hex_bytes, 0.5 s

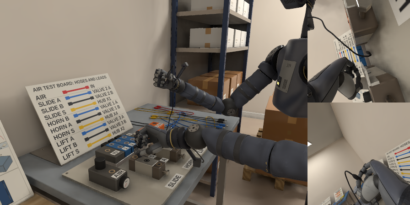R 54 129 878, 13 -6 -99, -89 -44 -9, 0, tips 18 36 105, 19 56 107, 7 45 62, -10 43 56, -22 42 51. L -68 343 669, -89 41 -18, 24 9 -97, 0, tips 17 -40 106, 19 -51 108, 6 -43 70, -10 -40 63, -20 -39 56. Base. Camera 1251, 0 25 97, 100 0 0

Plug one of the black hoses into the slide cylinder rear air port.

800800800800800800FFF800800800800800800800800800800800800800800800800800800800800800FFF80080D8008008008008018007EA8017F57F27FB7F27FC800800800
